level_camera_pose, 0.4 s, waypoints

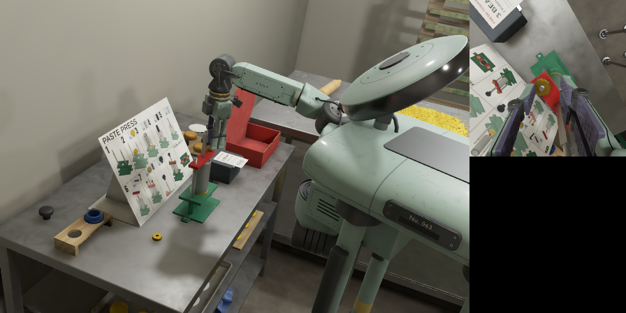R 16 636 1305, 0 100 0, 53 1 -85, 37. Base. Camera 1654, 6 46 88, 99 -13 0
R504659576500600500553501415037 B500500500

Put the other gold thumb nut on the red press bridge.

R518655563491598516564518426037
